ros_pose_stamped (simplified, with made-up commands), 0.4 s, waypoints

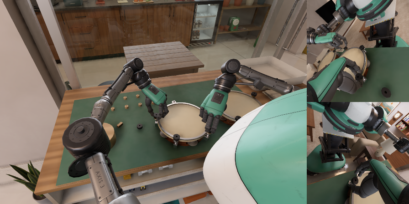R 475 -92 100, -2 0 -100, -68 73 1, 32, tips 15 23 124, 24 70 125, 6 70 126, -10 40 66, -22 39 60. L 601 102 81, -1 0 -100, 66 75 -1, 16, tips 15 -33 123, 24 -63 125, 6 -65 125, -10 -42 56, -22 -42 51. Base. Camera 112 214 569, 75 -16 -64, -22 -98 -1
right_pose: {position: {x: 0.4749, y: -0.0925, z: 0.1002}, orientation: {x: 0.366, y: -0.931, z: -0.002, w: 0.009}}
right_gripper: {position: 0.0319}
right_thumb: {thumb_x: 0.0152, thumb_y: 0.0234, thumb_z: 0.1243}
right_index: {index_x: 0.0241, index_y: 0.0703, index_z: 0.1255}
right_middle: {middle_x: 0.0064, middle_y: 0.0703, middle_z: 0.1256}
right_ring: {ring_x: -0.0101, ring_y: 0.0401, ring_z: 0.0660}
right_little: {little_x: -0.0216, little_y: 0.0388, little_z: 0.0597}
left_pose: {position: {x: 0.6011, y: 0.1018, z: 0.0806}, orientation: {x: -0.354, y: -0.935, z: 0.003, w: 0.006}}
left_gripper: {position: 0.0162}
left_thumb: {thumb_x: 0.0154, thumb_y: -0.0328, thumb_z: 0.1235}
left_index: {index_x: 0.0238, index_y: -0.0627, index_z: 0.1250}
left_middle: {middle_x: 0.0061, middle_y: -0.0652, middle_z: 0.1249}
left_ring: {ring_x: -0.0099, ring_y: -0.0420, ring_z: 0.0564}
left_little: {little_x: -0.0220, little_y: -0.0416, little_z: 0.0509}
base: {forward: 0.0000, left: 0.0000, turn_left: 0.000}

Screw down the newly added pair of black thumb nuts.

right_pose: {position: {x: 0.4760, y: -0.0918, z: 0.0948}, orientation: {x: 0.365, y: -0.931, z: 0.002, w: 0.008}}
right_gripper: {position: 0.0243}
right_thumb: {thumb_x: 0.0152, thumb_y: 0.0289, thumb_z: 0.1243}
right_index: {index_x: 0.0241, index_y: 0.0643, index_z: 0.1255}
right_middle: {middle_x: 0.0064, middle_y: 0.0638, middle_z: 0.1256}
right_ring: {ring_x: -0.0101, ring_y: 0.0399, ring_z: 0.0659}
right_little: {little_x: -0.0213, little_y: 0.0388, little_z: 0.0598}
left_pose: {position: {x: 0.6005, y: 0.1021, z: 0.0803}, orientation: {x: -0.355, y: -0.935, z: 0.001, w: 0.008}}
left_gripper: {position: 0.0013}
left_thumb: {thumb_x: 0.0152, thumb_y: -0.0422, thumb_z: 0.1210}
left_index: {index_x: 0.0233, index_y: -0.0581, index_z: 0.1234}
left_middle: {middle_x: 0.0061, middle_y: -0.0592, middle_z: 0.1229}
left_ring: {ring_x: -0.0108, ring_y: -0.0427, ring_z: 0.0556}
left_little: {little_x: -0.0214, little_y: -0.0408, little_z: 0.0513}
base: {forward: -0.0001, left: -0.0001, turn_left: 0.000}
